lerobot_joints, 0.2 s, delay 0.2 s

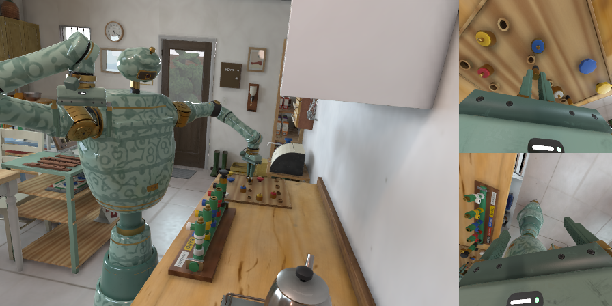R joints 150 75 -102 127 -115 153 -156, 252 -331 442, 0 0 -100, -50 -87 0, 110. L joints 70 101 -93 100 111 -76 -90, 272 586 103, 0 0 -100, -94 35 0, 13. Torso joints 447. Base. Camera 999 -735 619, -53 80 -26, 82 57 8
{"right_j1.pos": 150.3, "right_j2.pos": 75.5, "right_j3.pos": -102.4, "right_j4.pos": 127.0, "right_j5.pos": -114.9, "right_j6.pos": 153.0, "right_j7.pos": -155.8, "right_grip.pos": 100, "left_j1.pos": 70.4, "left_j2.pos": 100.5, "left_j3.pos": -93.2, "left_j4.pos": 100.0, "left_j5.pos": 110.7, "left_j6.pos": -75.6, "left_j7.pos": -89.6, "left_grip.pos": 12, "t1.pos": 446.9, "forward.pos": 0.0, "left.pos": 0.0, "turn_left.pos": 0.0}

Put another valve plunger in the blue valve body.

{"right_j1.pos": 150.4, "right_j2.pos": 75.5, "right_j3.pos": -102.4, "right_j4.pos": 127.0, "right_j5.pos": -114.9, "right_j6.pos": 153.0, "right_j7.pos": -155.8, "right_grip.pos": 100, "left_j1.pos": 70.3, "left_j2.pos": 92.7, "left_j3.pos": -85.3, "left_j4.pos": 108.0, "left_j5.pos": 110.4, "left_j6.pos": -86.1, "left_j7.pos": -55.4, "left_grip.pos": 0, "t1.pos": 446.9, "forward.pos": -0.1, "left.pos": 0.1, "turn_left.pos": 0.0}
